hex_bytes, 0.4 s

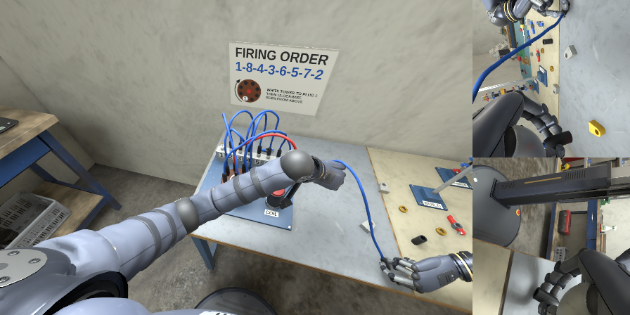R 451 613 125, -42 73 53, -79 0 -61, 11, tips 15 33 124, 24 58 125, 6 59 125, -10 43 56, -22 42 51. L 271 462 349, 25 63 74, -89 -15 43, 10, tips 15 -32 124, 24 -58 125, 6 -57 125, -10 -42 56, -22 -42 51. Base. Camera 639, 0 74 67, 100 0 0

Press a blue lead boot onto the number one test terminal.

80080080080C7E77F3D957E86D18698198AF83480B893833800800800800800800800800800800800800FFF800800800800800800800800800800800800800800800800800800
